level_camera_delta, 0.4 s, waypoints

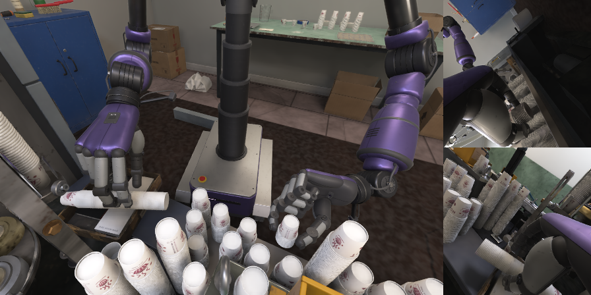R -260 472 355, 1 94 -35, -3 -35 -94, 67, tips 26 36 218, 42 129 220, 11 128 219, -17 70 116, -37 68 104. L 184 520 257, -61 -1 -79, 79 -1 -61, 26, tips 25 -46 218, 27 -120 219, 12 -77 115, -17 -73 102, -38 -71 93. Camera 1154, 1 66 75, 100 -1 0

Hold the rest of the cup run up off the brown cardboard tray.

R500506496500500499499t500500500i500499500m500500500r500500500l500500500 L494504492500500500484t500495499i500503500m500500501r499500500l501500500
